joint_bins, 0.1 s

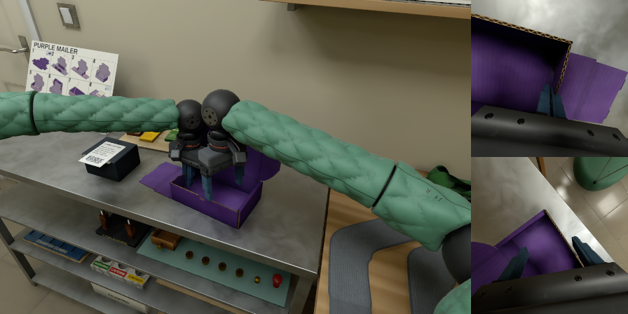R joints 98 21 -86 96 98 -100 16, 741 56 94, -3 -6 -100, -86 50 0, 86. L joints 105 40 -106 95 105 -87 44, 808 198 16, -11 1 -99, 13 99 0, 2. Torso joints 470. Base. Camera 242 -136 563, 78 26 -57, 35 -94 5

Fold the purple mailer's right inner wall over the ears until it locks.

127 131 129 129 127 128 115 199 128 128 128 128 128 128 128 0 128 128 128 128
